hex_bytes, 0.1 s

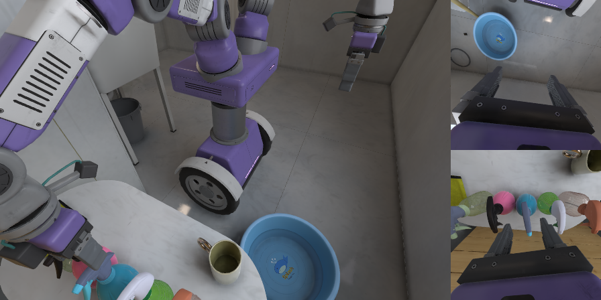R -259 371 140, 0 100 0, 98 0 -22, 58. L 340 258 568, 0 100 0, 47 0 88, 94. Camera 1025, -2 68 73, 100 2 0

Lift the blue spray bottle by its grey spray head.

8017FD80280180980A620800800800800800800000
